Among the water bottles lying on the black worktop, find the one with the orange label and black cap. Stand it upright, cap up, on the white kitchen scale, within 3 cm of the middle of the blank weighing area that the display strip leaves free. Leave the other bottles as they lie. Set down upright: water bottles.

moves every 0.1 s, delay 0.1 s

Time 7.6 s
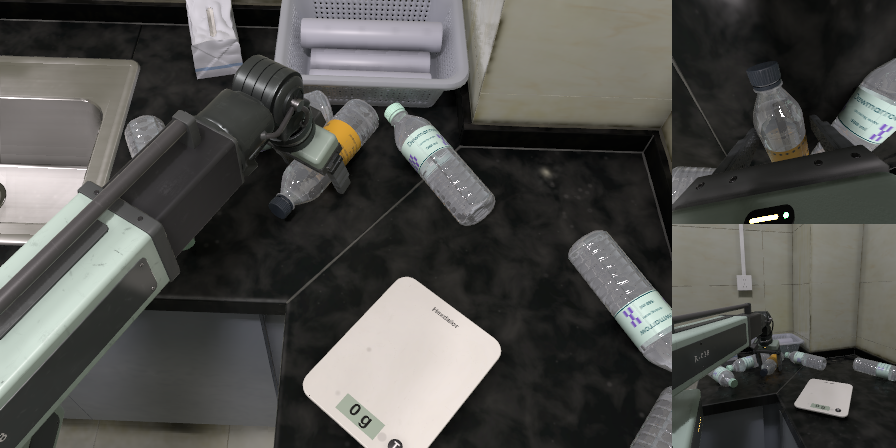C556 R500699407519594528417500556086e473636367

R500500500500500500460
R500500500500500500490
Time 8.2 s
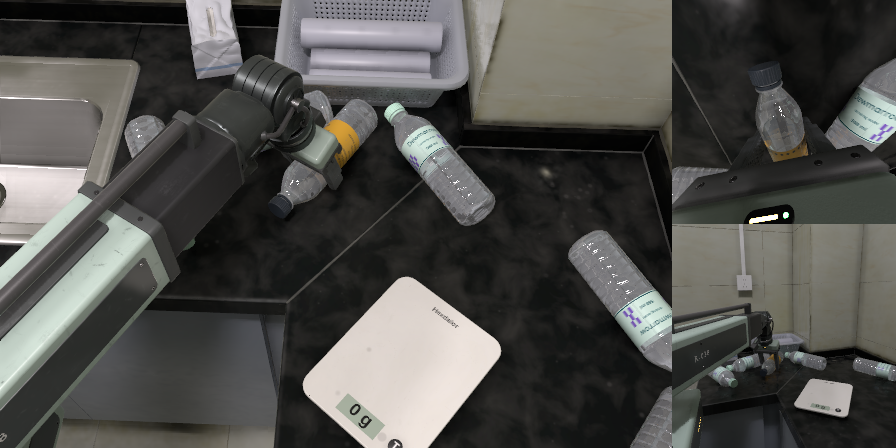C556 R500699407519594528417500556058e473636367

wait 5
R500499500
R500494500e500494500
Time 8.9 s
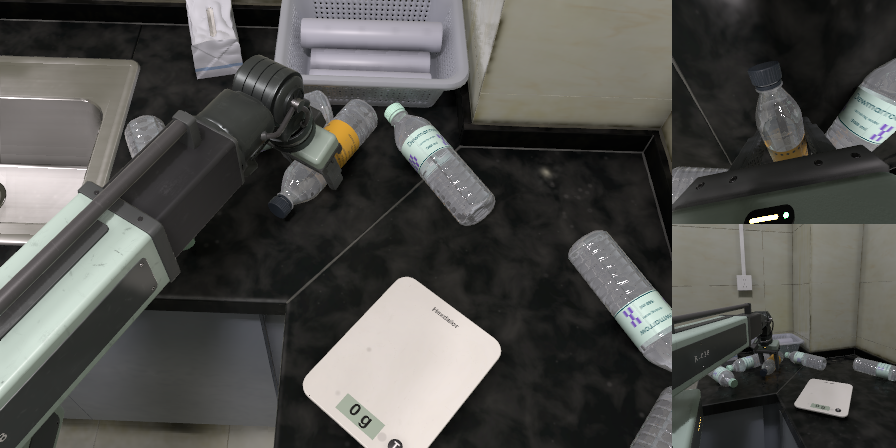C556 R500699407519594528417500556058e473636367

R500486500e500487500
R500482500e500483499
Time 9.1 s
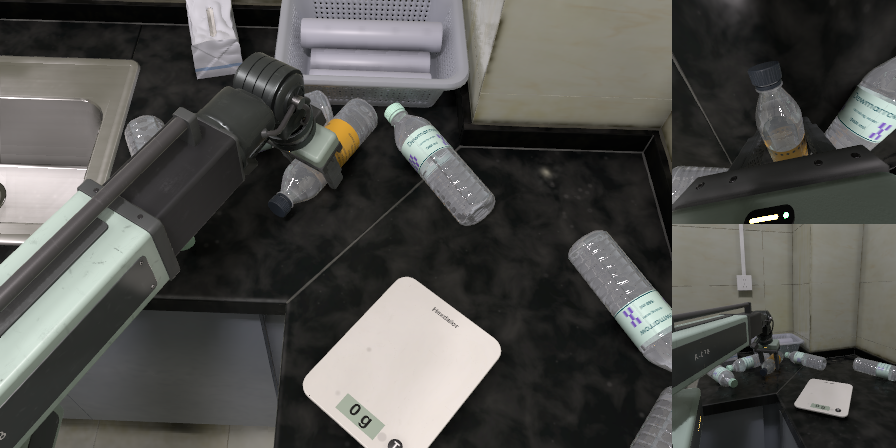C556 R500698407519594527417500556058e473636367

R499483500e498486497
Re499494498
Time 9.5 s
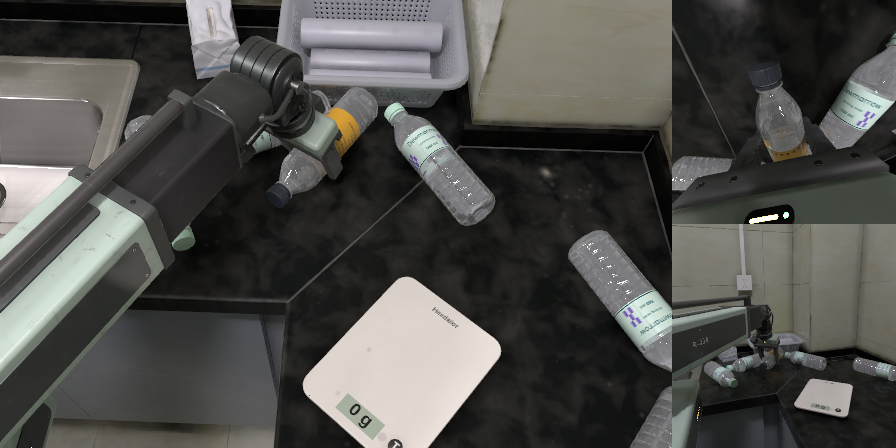C556 R500693407519594528417500556058e473630368

hold
hold
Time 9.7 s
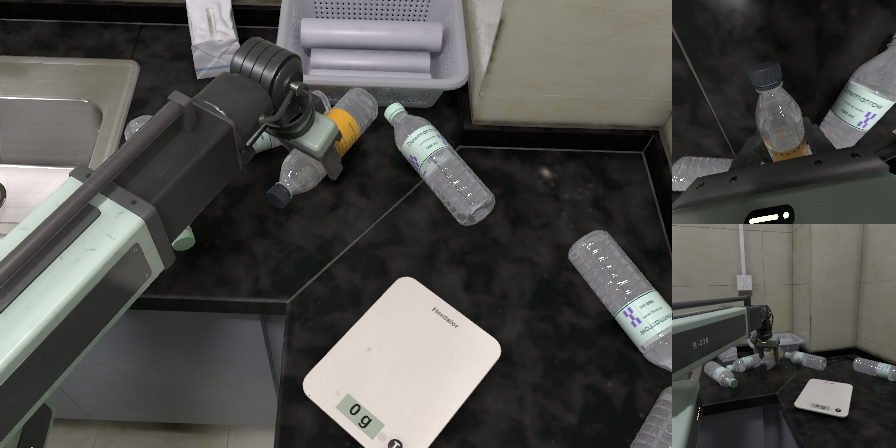C556 R500693407519594528417500556058e473630368

R502499495499498496500
R504498488497496493500
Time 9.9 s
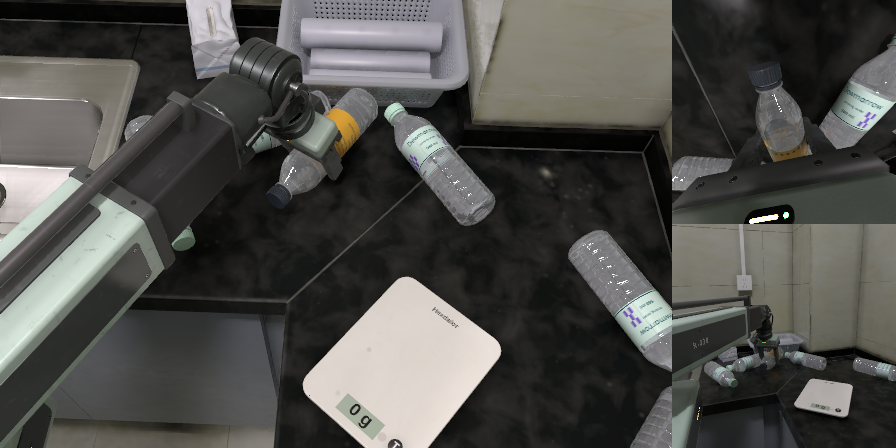C556 R500693407520594528417501556058e473630367

R505497480494495489500
R507495475491493486500
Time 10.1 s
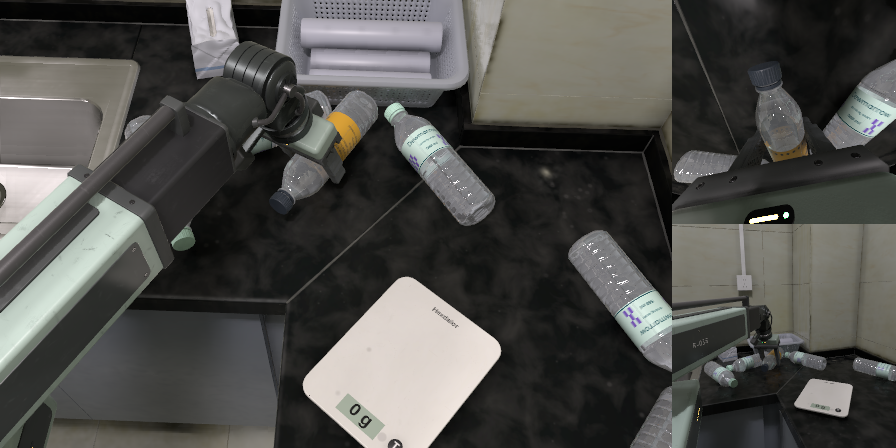C556 R501693404524594525416508553058e471630366

R509493473489492485500
R510492474488492485500
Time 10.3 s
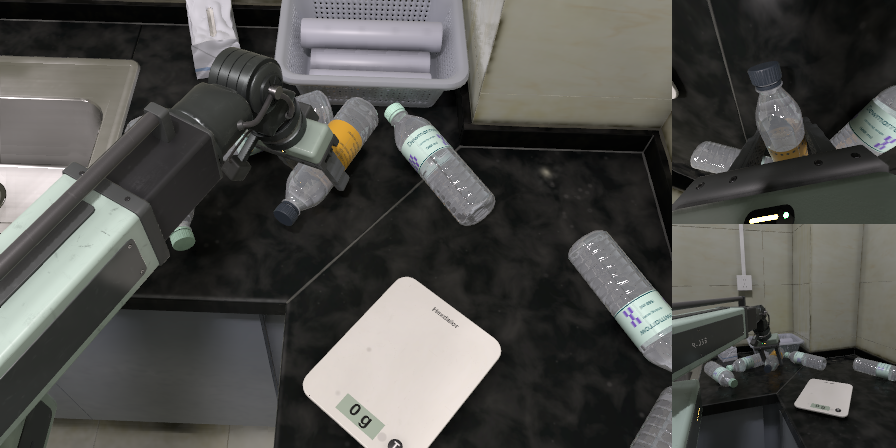C556 R503692398533592520414520547058e468630364

R511490474488492486500
R511488474488492486500
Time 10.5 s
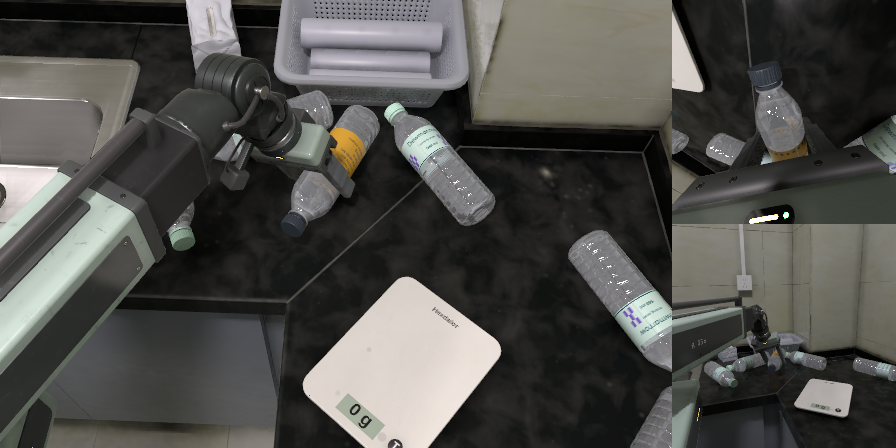C556 R505691393541590514415533540058e465630362

R511487474487492486500
R511485475486492487500
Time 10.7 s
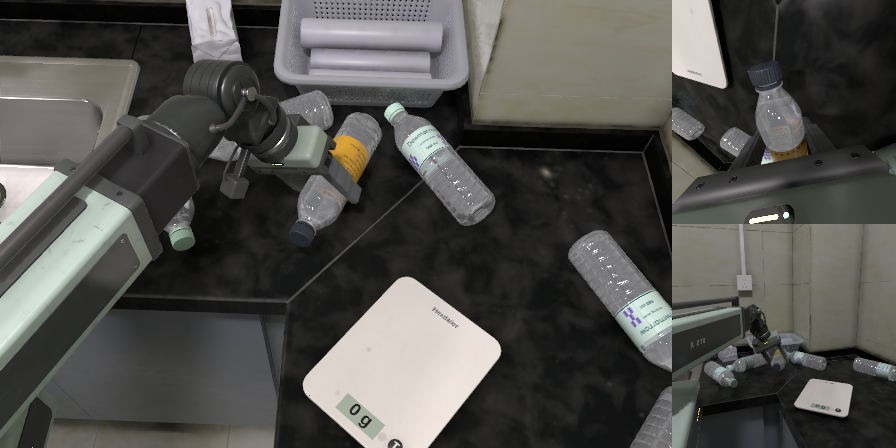C556 R508688387549586509416545531058e462630360

R512484475486493487500
R512483475486493488500
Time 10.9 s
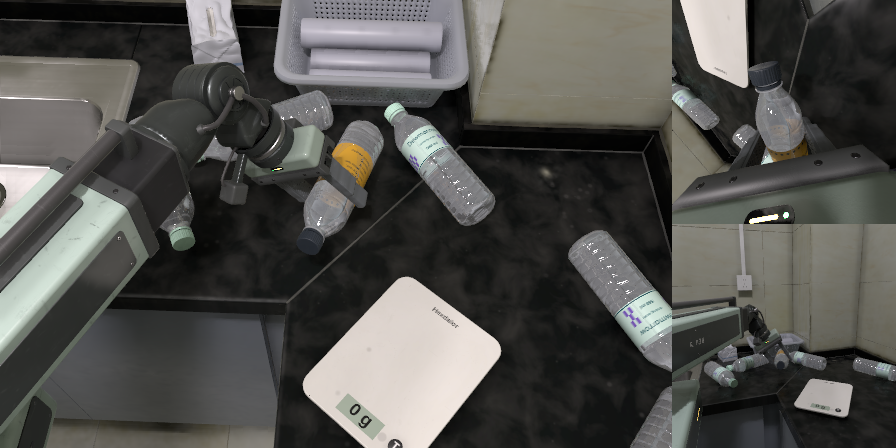C556 R510685382557582503419555521058e460630359

R512482475485493489500
R512481475484494489500
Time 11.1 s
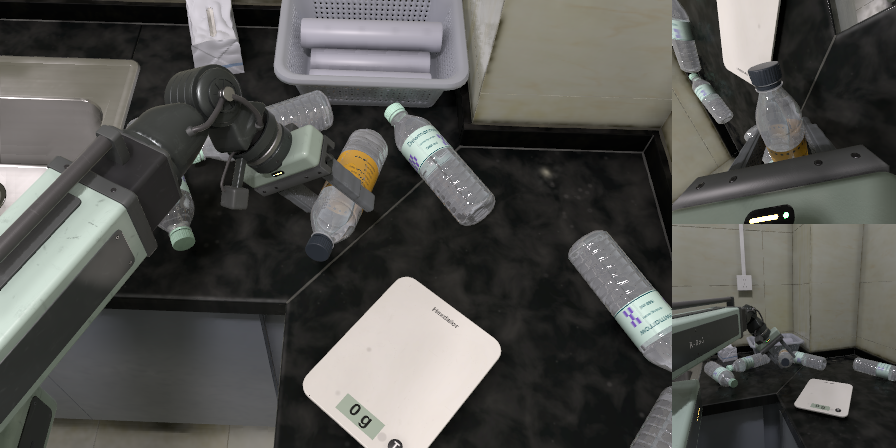C556 R513682377563577498423563510058e458630357

R512480476484495490500
R512480476483495491500
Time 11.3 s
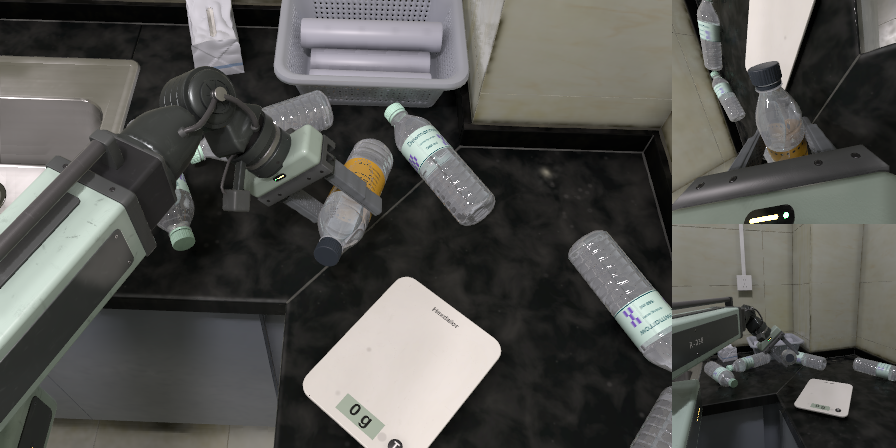C556 R516678372569572491428569499058e457630356

R512480476482496492500
R512480476482496493500
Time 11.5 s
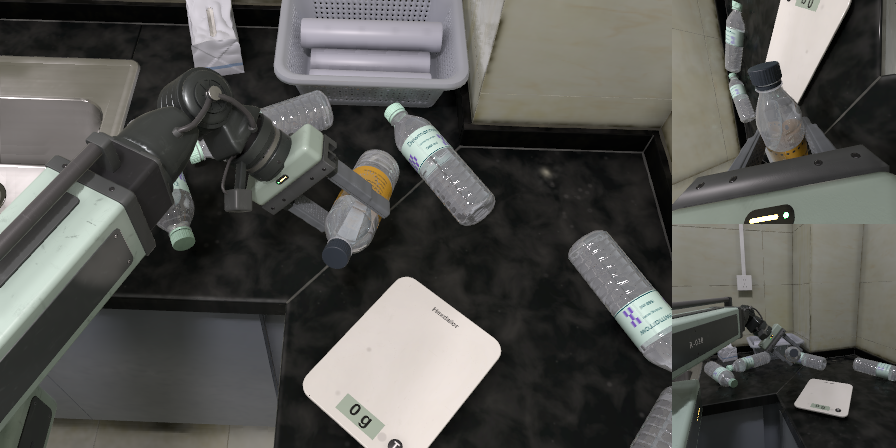C556 R518675367574566485432573487058e456630355

R511480476482497494500
R511480476481498495500
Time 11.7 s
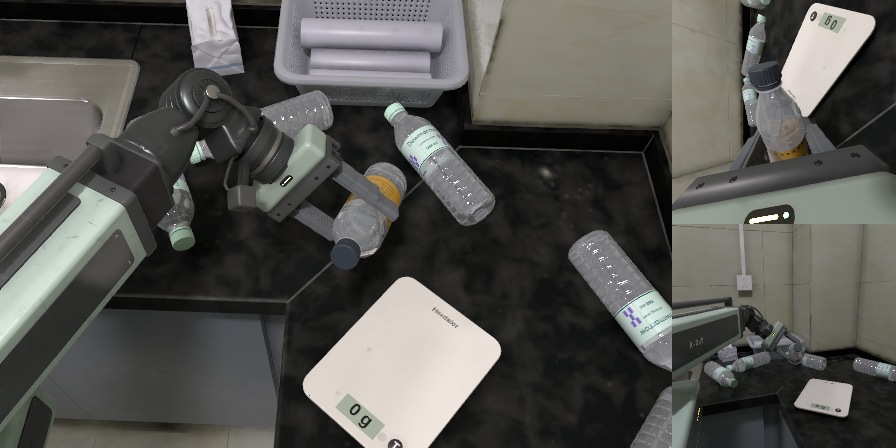C556 R521671362577560479436573475058e456630354

R511481476480499497500
R510482477480500498500
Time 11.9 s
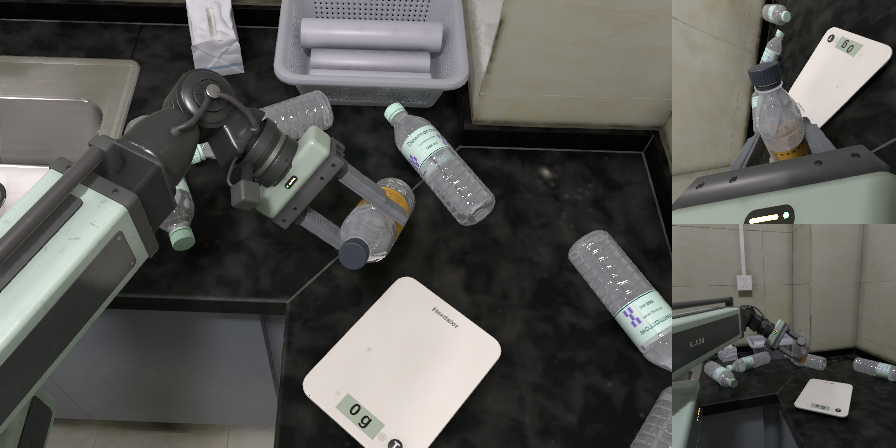C556 R523667357579554471438570464058e457630354

R510483477481501500500
R509484477481501501500
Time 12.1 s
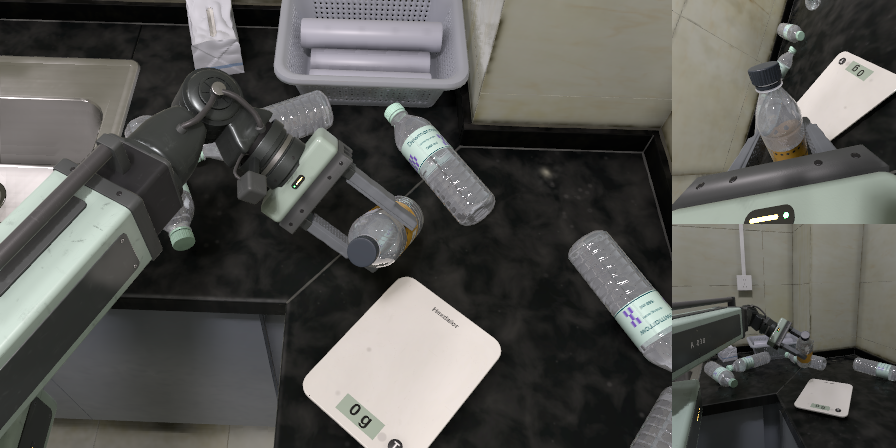C556 R525663352579549463439564454058e459630354

R509486477481502503500
R508487478481503504500
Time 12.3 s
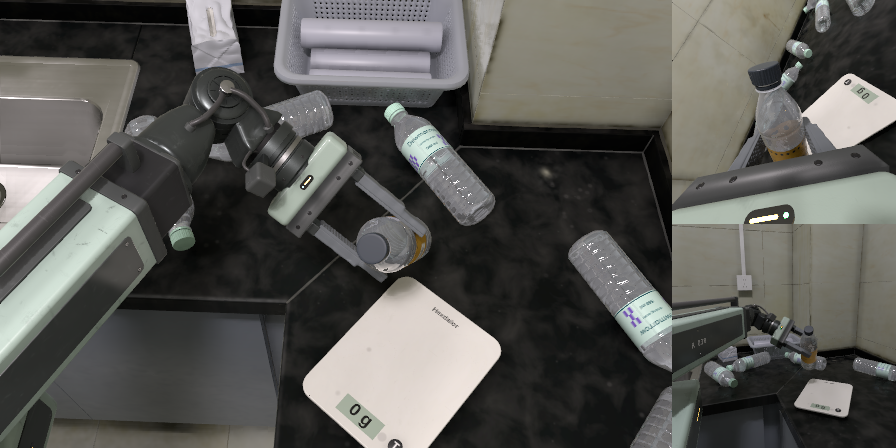C556 R527660347578545456437556446058e461630355

R508488479482504506500
R508489479483505507500
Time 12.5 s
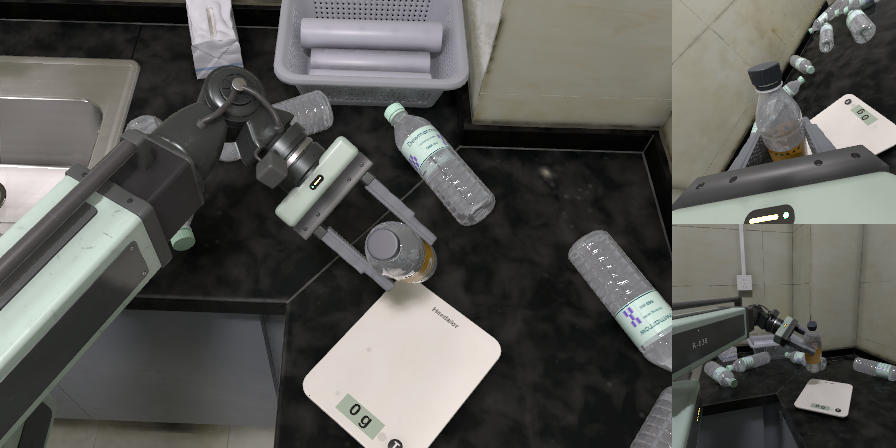C556 R529658342575541448434545440058e464630356

R507491480484506508500
R506492481484506510500
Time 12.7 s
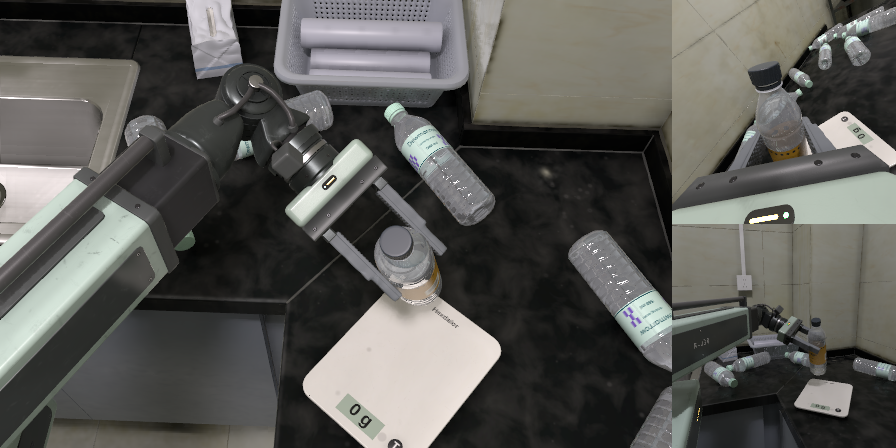C556 R531656338570538440429533438058e468630357

R506493481485506511500
R505494483487506512500
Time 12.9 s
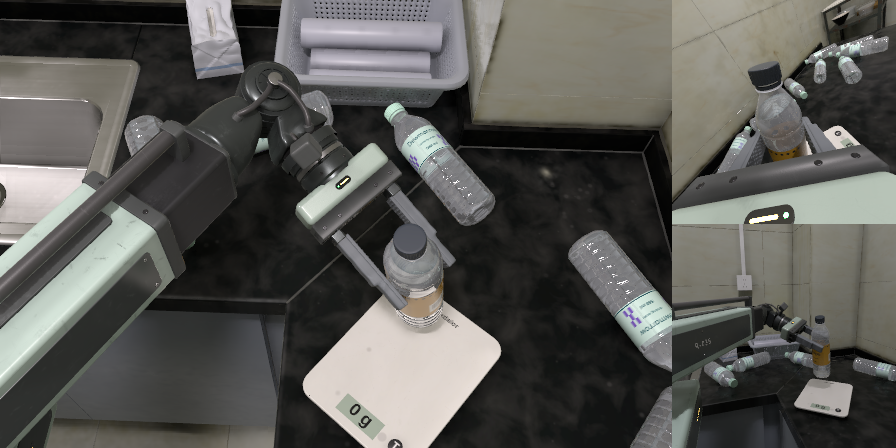C556 R532655334564536432424520438058e473630358

R503496487490505510500
R502497491493504507500
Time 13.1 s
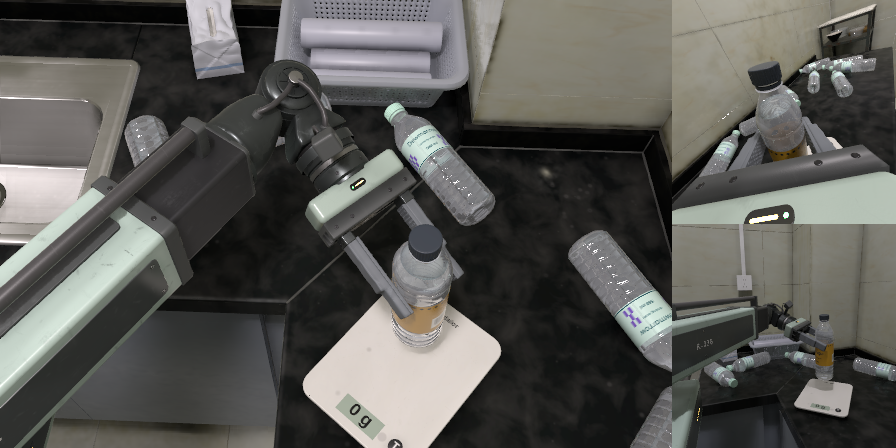C556 R533654330558535426420507440058e478630359

R501498495497502504500
hold
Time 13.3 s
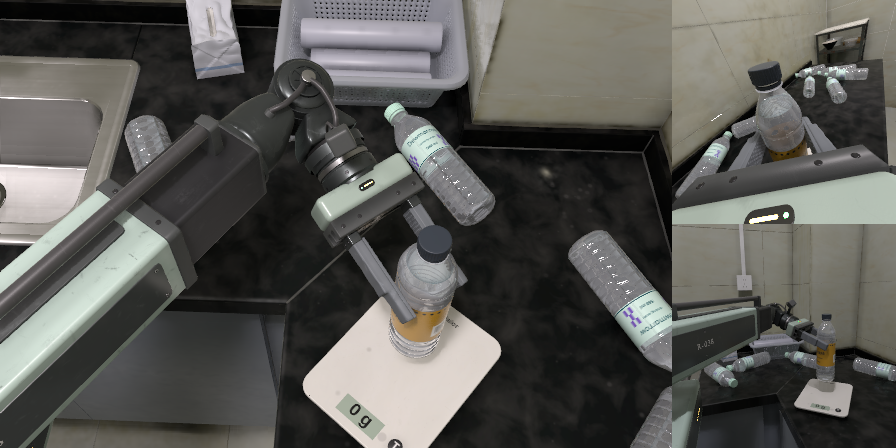C556 R534653329555534424419502442058e481630360

R500499500500500500500
hold
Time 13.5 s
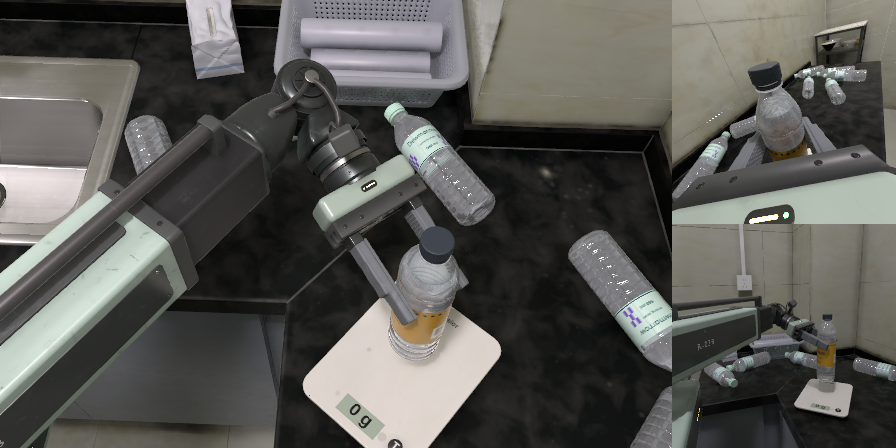C556 R534653328554534423418500442058e481630360

hold
hold
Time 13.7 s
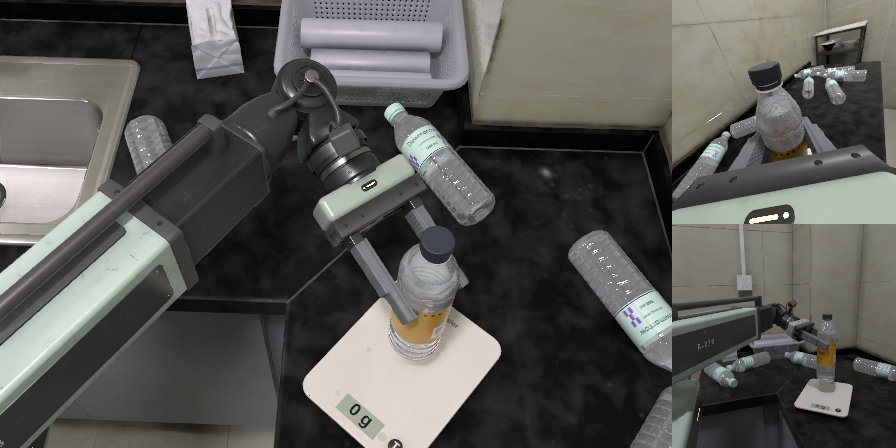C556 R534653328554534423418500442058e482630360

R499501500e499503500
R499508500e499510500
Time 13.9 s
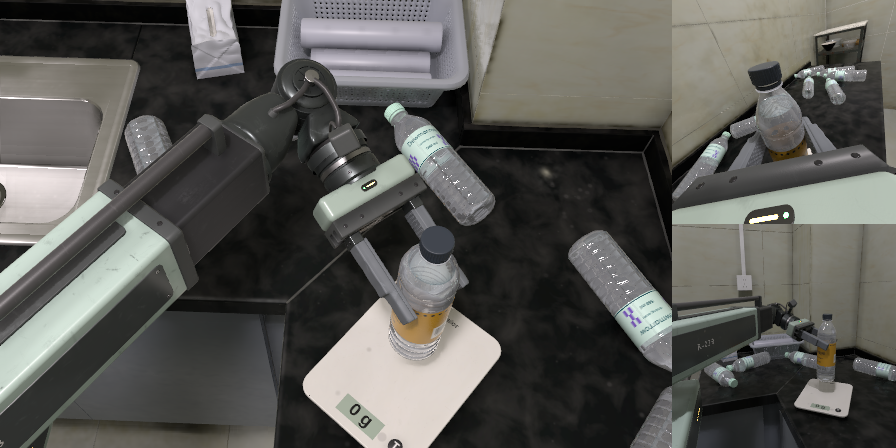C556 R534653328554534423418500442058e482630360

R500516500499500500500e500517500
R500521500e500522500
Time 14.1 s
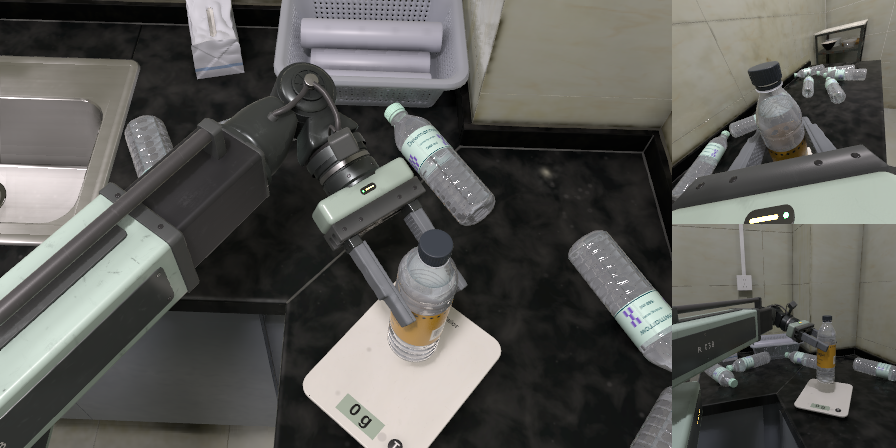C556 R534655328554534423418500442058e481632360

R500521500e500522500
R499515500e499516500
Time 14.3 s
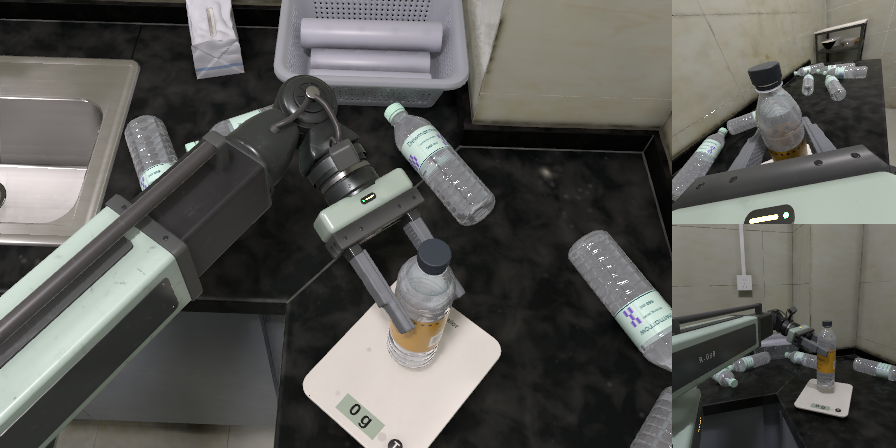C556 R534660328554534423418500442058e482636360

hold
hold
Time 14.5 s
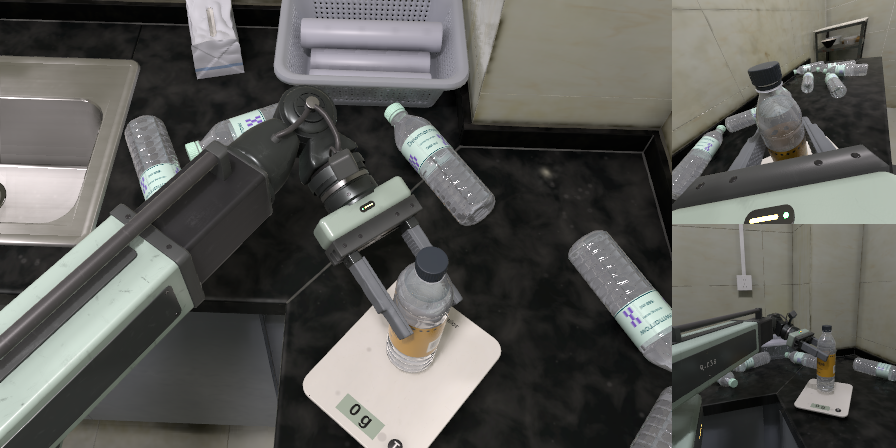C556 R534663328554534423418500442058e481640360

hold
hold
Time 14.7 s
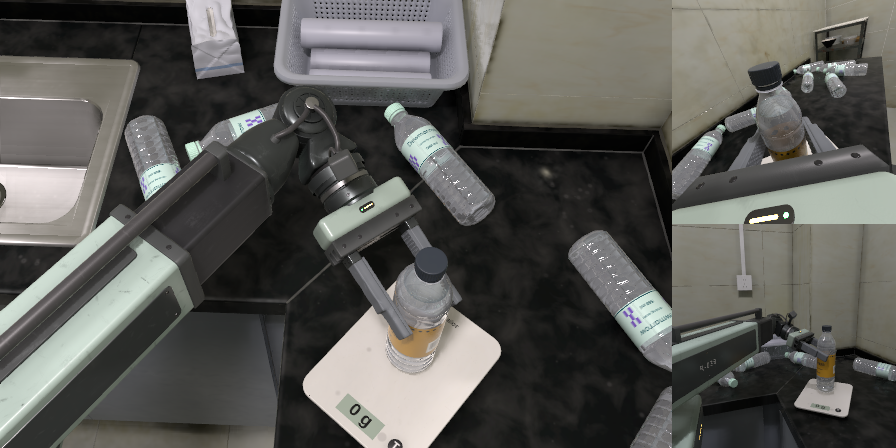C556 R534663328554534423418500442058e481640360

R500499500
hold
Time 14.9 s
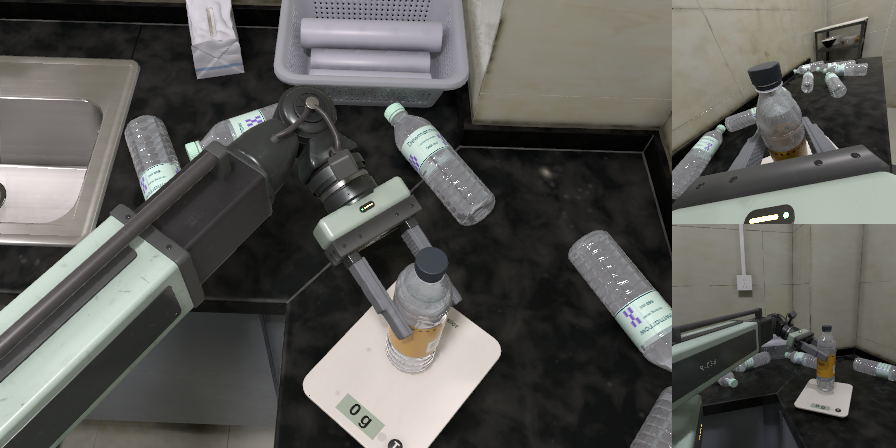C556 R534663328554534423418500442058e481640360

R500500500
R500501500
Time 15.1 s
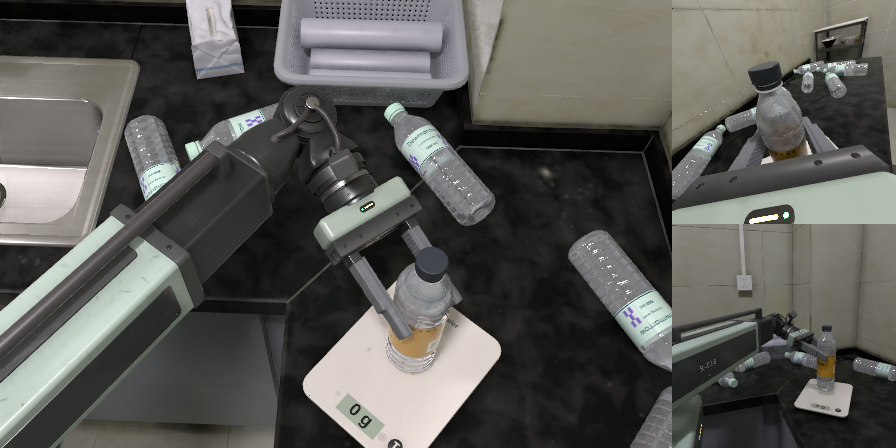C556 R534663328554534423418500442058e482640360

R500503500e499503500
R499504500e499505500
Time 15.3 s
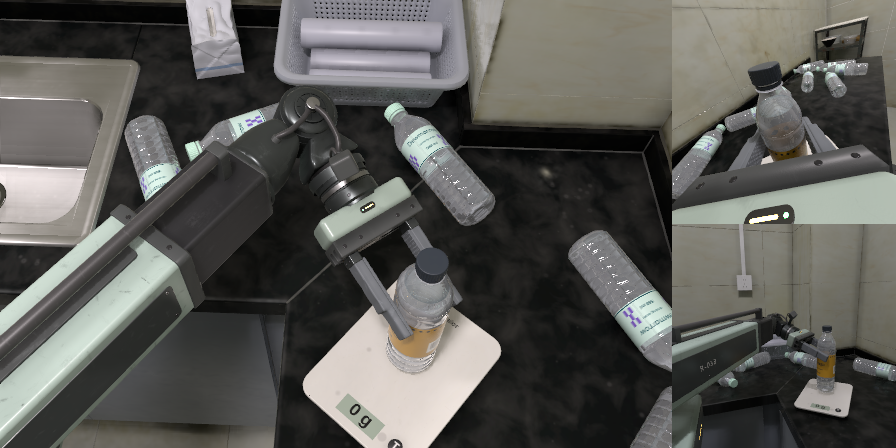C556 R534663328554534423418500442058e482640360

R499504500e499505500
R500503500e500504500
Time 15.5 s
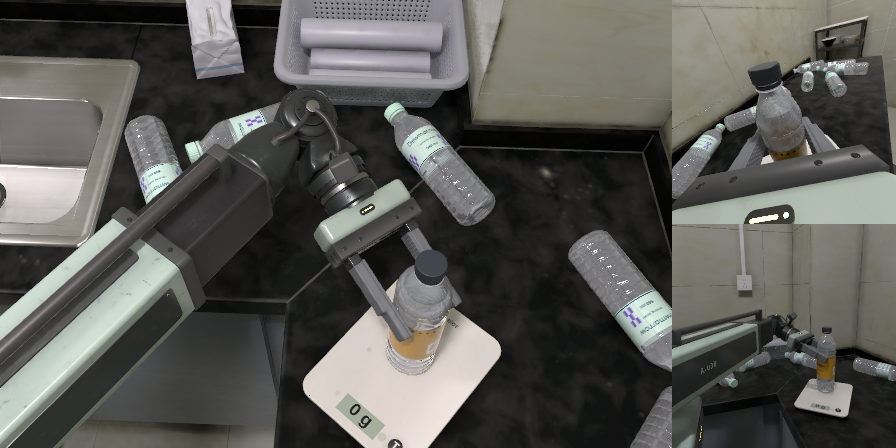C556 R534665328554534423418500442058e482642360

R500504500e500504500
R500504500e500504500
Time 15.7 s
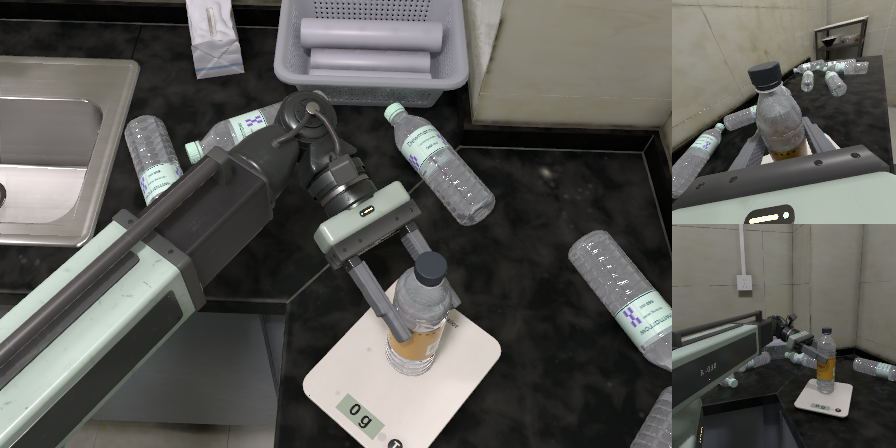C556 R534665328554534423418500442058e482642360

R500499500e500499500
hold
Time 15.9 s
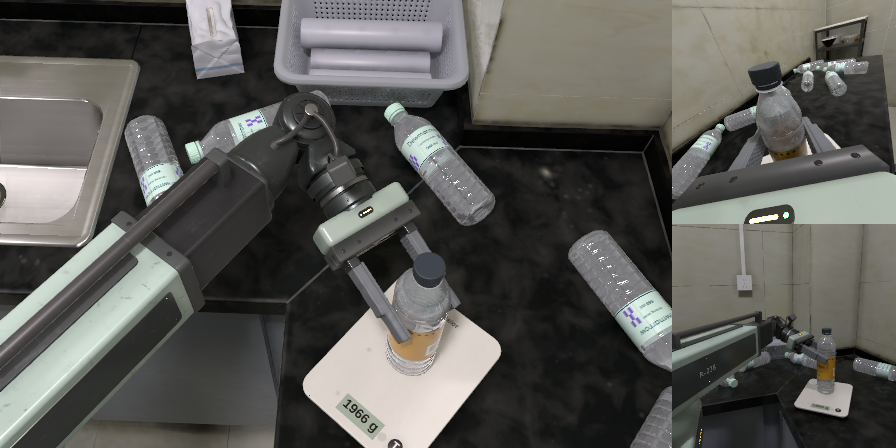C556 R534665328554533423418501442058e482643360

hold
hold
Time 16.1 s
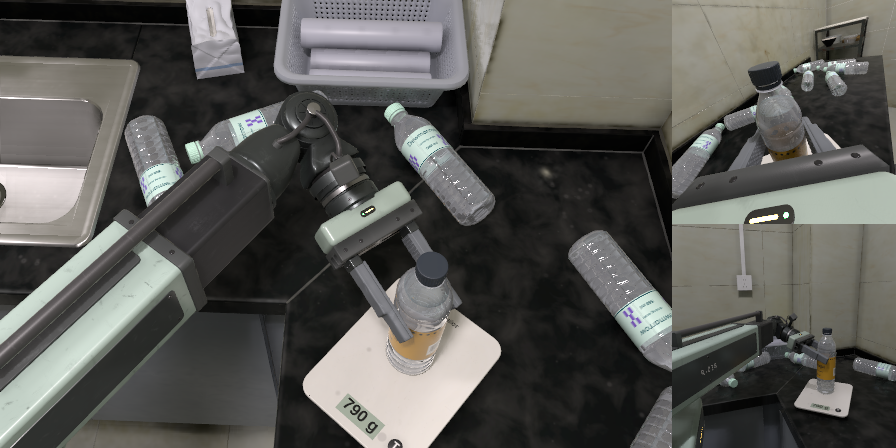C556 R534665328554534423418500442058e482643360

hold
R500500500500500500540
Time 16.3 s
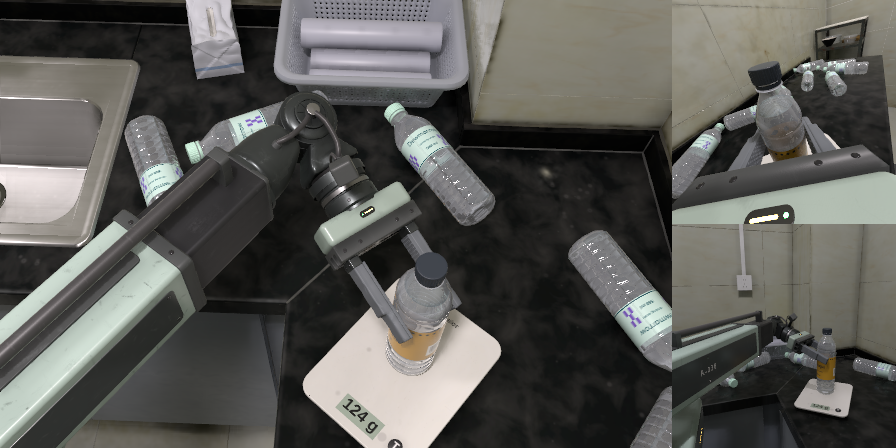C556 R534665328554534423418500442058e482643360

R500500500500500500540
R500500500500500500540
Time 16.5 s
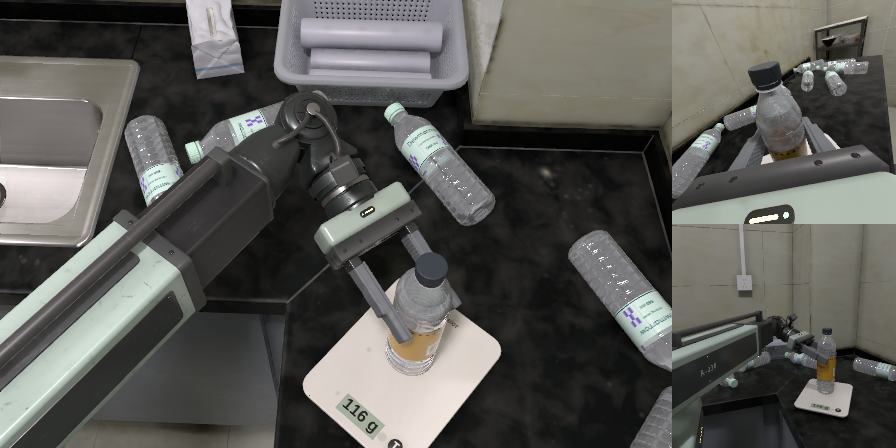C556 R534665328554534423418500442058e482643360

R500500500500500500540
R500500500500500500515
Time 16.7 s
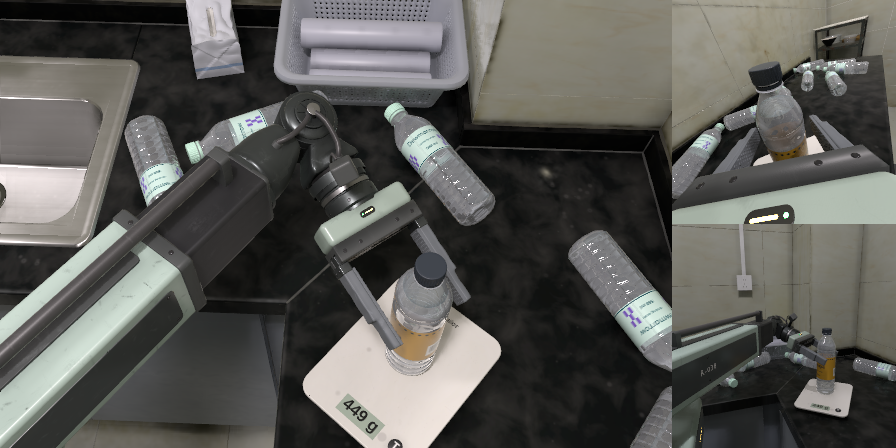C556 R534665328554534423418500442098e482643360

hold
R499500502
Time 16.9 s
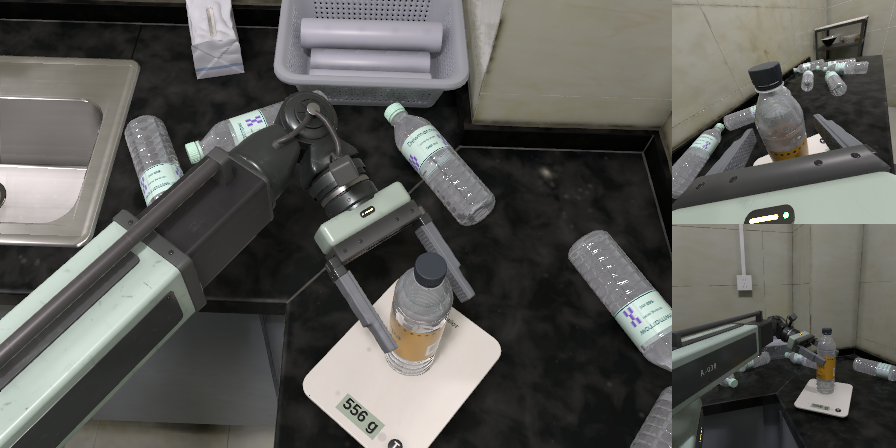C556 R534665328554534423418500442098e482643360

R493500509500499500500
R486500519500498500500
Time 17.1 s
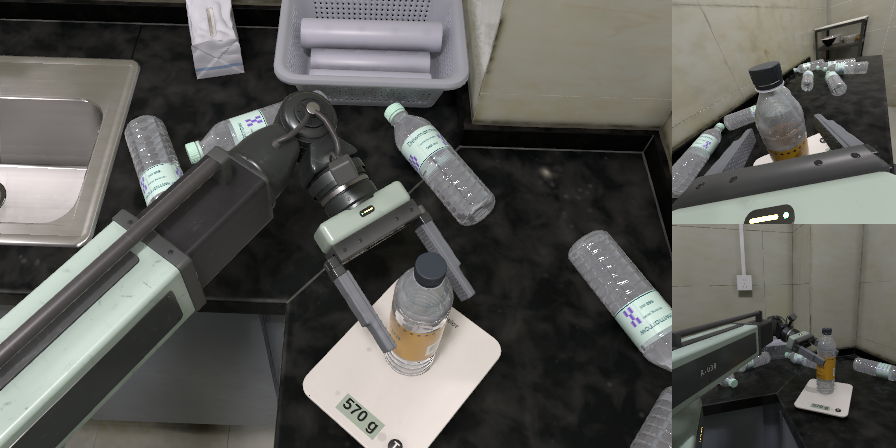C556 R534665329554534423418500442100e482643360

R477499531500497500500
R469500539500496500500
